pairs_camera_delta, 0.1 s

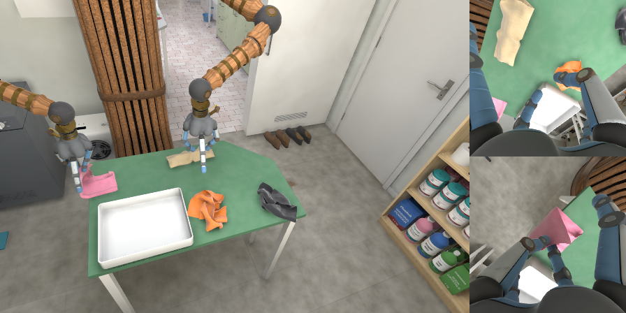R -653 50 1123, -16 72 68, 93 -12 35, 0, tips 0 -7 180, 116 0 177, 0 9 183, -116 0 177. L -148 -38 1141, -9 70 71, 98 -6 19, 40, tips 0 30 179, 146 0 157, 0 -30 179, -146 0 157. Base. Camera 1860, 9 -70 -70

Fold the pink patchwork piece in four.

R: position x=+12 y=+2 z=+9 rotation rx=-1.5 ry=-3.0 rz=+2.7 thumb thumb_x=+0 thumb_y=+19 thumb_z=-12 index index_x=+0 index_y=+0 index_z=+0 middle middle_x=+0 middle_y=-32 middle_z=-18 ring ring_x=-1 ring_y=+0 ring_z=+0 | L: position x=+0 y=+0 z=+0 thumb thumb_x=+0 thumb_y=+0 thumb_z=+0 index index_x=+0 index_y=+0 index_z=+0 middle middle_x=+0 middle_y=+0 middle_z=+0 ring ring_x=+1 ring_y=+0 ring_z=+1 | base forward=+0 left=+0 turn_left=+0.0
